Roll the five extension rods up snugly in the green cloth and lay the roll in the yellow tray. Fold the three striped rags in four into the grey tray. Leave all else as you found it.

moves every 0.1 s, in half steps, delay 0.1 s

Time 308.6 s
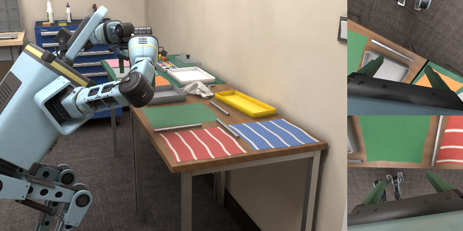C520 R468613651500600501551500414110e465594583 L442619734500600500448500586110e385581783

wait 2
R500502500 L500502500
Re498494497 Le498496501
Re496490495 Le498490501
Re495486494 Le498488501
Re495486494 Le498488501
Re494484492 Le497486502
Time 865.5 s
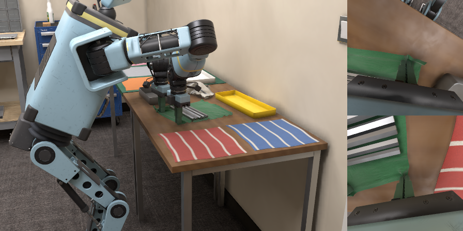C520 R503648645500600500549500413002e520551583 L484649680500600500451500587002e470584756

R502502496498500497510 L497502505503502500510
R504502492498500497507 L495502507503502500507
R505500491499500498509 L493502511503500500514
R505500491 L495500509
R504500492500500500511 L495500509501500502522
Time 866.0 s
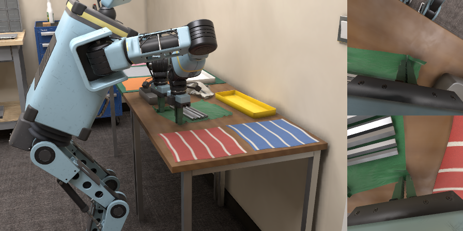C520 R503648643501600499549499413016e520550582 L483649682500600501451499587006e470584757

R504500492 L496500508
R504500492500500500508 L496500508500500500508
R504500492 L496500508
R505500493 L496502508
hold
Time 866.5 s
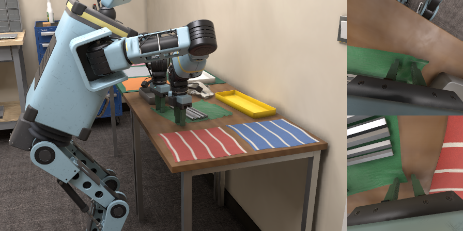C520 R505648641501600499549499413032e520550579 L482649684500600502451499587032e468584759

R502502499 L498502501
L500502500
hold
hold
R500484503 L502494499
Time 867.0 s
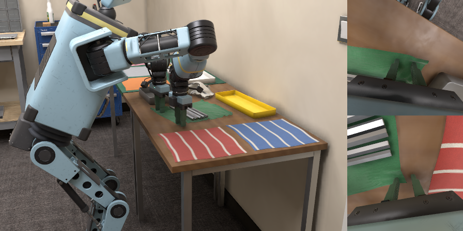C520 R505649641501600499549499413032e520551579 L482650684500600501451499587032e468584759

R498468504501500502500 L503484498498500501500
R498458504507502499500 L503474498497500500500
R497458502513502495500 L500468497
R497460500520502490500 L497462500
R496464495524502489500 L491462502
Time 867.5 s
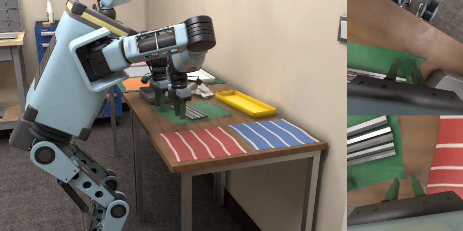C520 R504639641505600508548505412032e517546572 L482643684500600500451500587032e468581759

R494472492524502489500 L484466505
R493480488521502488500 L479470506
R496488488518502491500e484524441 L481476508
R497494490512500493500e489530450 L483484508
R498500494508500497500e493518472 L491492505
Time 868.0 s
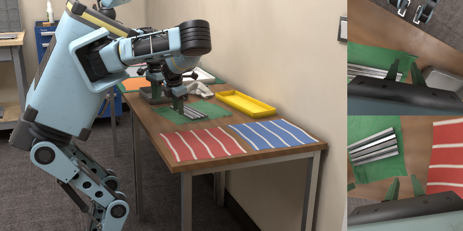C520 R503634638514596526548517414032e513549556 L477635685500600500451500587032e467577762

R499500498e497504492
hold
hold
R501500502499500498500 L504500499500496500500
L509500498498490501503
R500500503499500496500 L514498499498482501500
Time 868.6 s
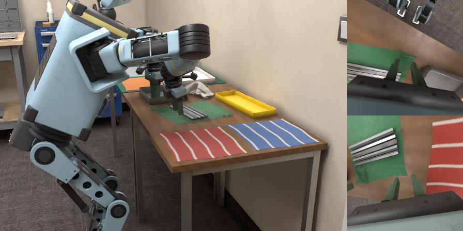C520 R503634638515595527548517414032e513549556 L478635686500600500449500586032e467577762

R498502504499500493500 L519498498500476500500
R498502504499500493500 L520498497500474500500
R499502506499500493500 L523498497500472500503
R499502506499500493500 L526498497499470498500
R499504506499500493500 L525500496499468498500e503496495
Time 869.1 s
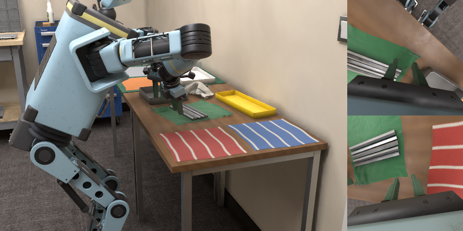C520 R503634639521594527549514414032e514550559 L483635685499600500431500572038e468577761

R499504506499502493500 L523500497500470500500
R501506504498502491500 L523500497500470500504
R501506504498500491500 L523500497500470500500
R499506506499500493500 L525500496500470500500
R501504504 L523500494500470500500
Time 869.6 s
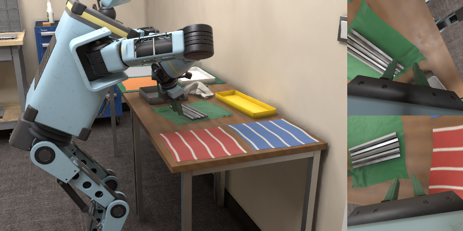C520 R503635641528593526549509413032e517552564 L489634684500600499413500550042e469577759

R501502502499500498500 L522500496500472500500
L516500498500482500500
L504500499
hold
hold
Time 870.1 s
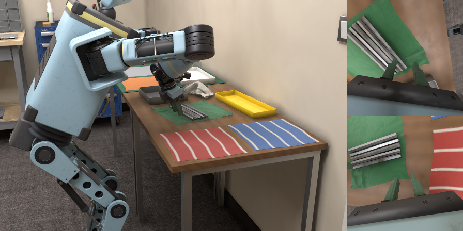C520 R503636641529592525549508413032e517552565 L493635683500600500406500535042e470578757

R498506504 L509500498500494500506
R499514508499500498500 L519500495500488500500
R500522513498500497500 L528500493500482500500
R501526517496500498500 L535500493500476500500
R498526517496500498500 L538500490500472500500
